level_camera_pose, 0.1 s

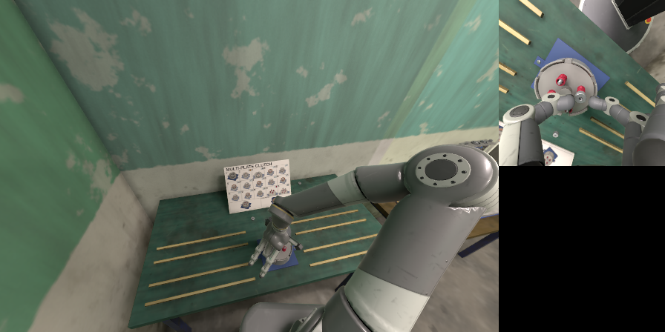R 115 766 366, 0 100 0, -70 0 -71, 21, tips 0 -23 157, 30 125 157, 0 21 160, -30 123 158. Base. Camera 865, 0 63 78, 100 0 0
R529691342500600500430500429021t500500500i500500500m500500500r500500500 B500500500

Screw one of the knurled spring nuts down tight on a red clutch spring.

R529691342500600500464500407021r500502499
